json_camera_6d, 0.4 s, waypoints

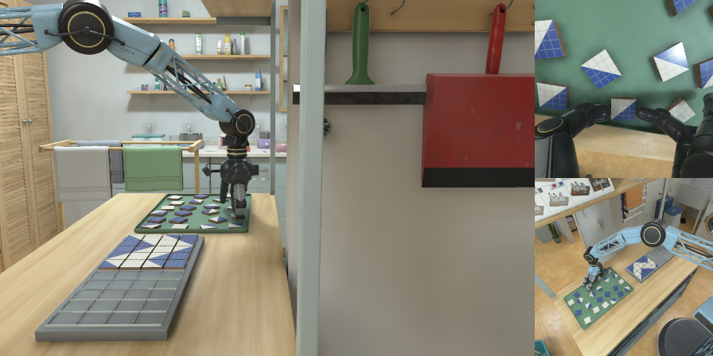R -91 110 1357, -1 98 21, -20 -21 96, 38, tips 0 -32 158, 30 124 157, 0 30 160, -30 124 157. Camera 364, 0 -98 -18
{"arm": {"position": [-0.091, 0.110, 1.357], "rotation": [-0.981, 0.031, -0.194, -0.196, -0.212, 0.958], "gripper": 0.038, "thumb": [0.000, -0.032, 0.158], "index": [0.030, 0.124, 0.157], "middle": [0.000, 0.030, 0.160], "ring": [-0.030, 0.124, 0.157]}}

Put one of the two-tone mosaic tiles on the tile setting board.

{"arm": {"position": [-0.091, 0.112, 1.357], "rotation": [-0.981, 0.034, -0.192, -0.195, -0.212, 0.958], "gripper": 0.033, "thumb": [0.000, -0.028, 0.158], "index": [0.030, 0.125, 0.157], "middle": [0.000, 0.026, 0.160], "ring": [-0.030, 0.125, 0.157]}}
